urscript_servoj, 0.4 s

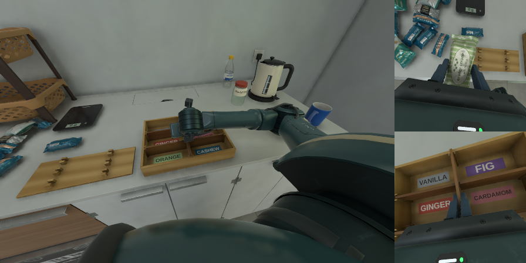R joints 64 48 -72 125 -146 95 85, 483 -201 970, 62 -17 -77, -27 -96 -1, 5. L joints 78 75 -57 96 -88 76 -5, 529 398 1122, 54 -25 -81, -42 -91 0, 52. Torso joints 413. Base. Head -30 42. Camera 102 -42 1347, 64 -37 -67, -50 -87 0
servoj([1.1103, 0.8378, -1.2643, 2.1871, -2.5465, 1.6597, 1.4756]) # right
rq_move(243) # right
servoj([1.3633, 1.3059, -0.9921, 1.6683, -1.5382, 1.3222, -0.0838]) # left
rq_move(134) # left
set_torso([0.413])
set_base([0.000, 0.000, 0.0000])
set_head([-0.5242, 0.7330])

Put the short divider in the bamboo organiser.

servoj([1.0837, 0.8371, -1.2833, 2.1776, -2.5800, 1.6361, 1.4828]) # right
rq_move(254) # right
rq_move(138) # left
set_base([0.000, 0.000, -0.0001])
